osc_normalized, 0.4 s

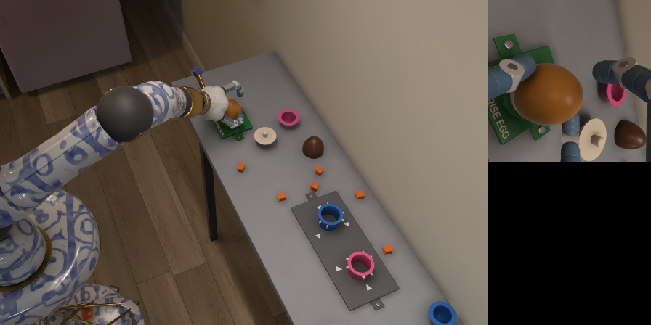R 611 362 76, 63 43 -65, 75 -57 34, 57, tips 0 -41 146, 26 16 145, -33 20 146. Base. Camera 410 -612 1181, 14 57 -81, 97 -23 0

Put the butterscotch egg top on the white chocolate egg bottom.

[0.000, 0.001, 0.057, 0.000, 0.000, 0.000, 0.07, 0.000, -0.034, 0.001, 0.034, 0.018, 0.003, -0.031, 0.022, 0.000, 0.000, 0.000, 0.000]
